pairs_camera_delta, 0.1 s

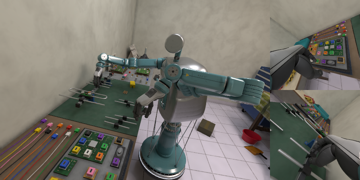R -300 -46 1124, -14 89 43, -21 39 -89, 17, tips 15 30 124, 24 62 126, 7 63 126. L 30 115 600, -14 89 44, 83 -14 54, 21, tips 15 -22 124, 15 -72 125, 7 -43 74. Base. Camera 1376, 14 -89 -44

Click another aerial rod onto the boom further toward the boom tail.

R: position x=+0 y=+1 z=+1 grip=+8 thumb thumb_x=+0 thumb_y=-5 thumb_z=+0 index index_x=+0 index_y=+3 index_z=-1 middle middle_x=+0 middle_y=+3 middle_z=-1 | L: position x=+0 y=+0 z=+0 grip=-1 thumb thumb_x=+0 thumb_y=+0 thumb_z=+0 index index_x=+0 index_y=+0 index_z=+0 middle middle_x=+0 middle_y=+0 middle_z=-1 | base forward=+0 left=+0 turn_left=+0.0
